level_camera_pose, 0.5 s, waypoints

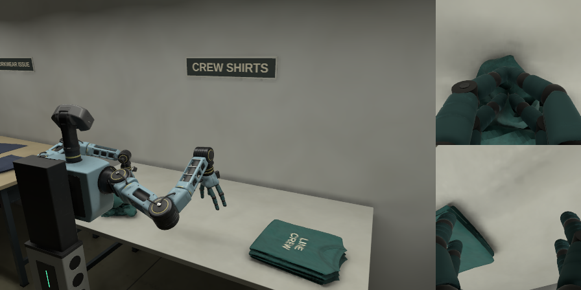R -31 644 1253, 15 98 8, -52 1 85, 112, tips 19 -66 131, 19 66 131, -19 66 131, -19 -66 131. L -542 811 1695, 0 100 1, 91 0 -40, 0, tips 19 4 131, 19 -4 133, -19 -8 133, -19 7 133. Base. Camera 865, 0 30 95, 100 2 0
R492661563515598508448501585112t500500500i500500500m500500500r500500500 L365703674500600501591500460000t500500500i500500500m500500500r500500500 B500500500

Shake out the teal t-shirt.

L366685674504600509591500459000t500473482i500541466m500543465r500458466
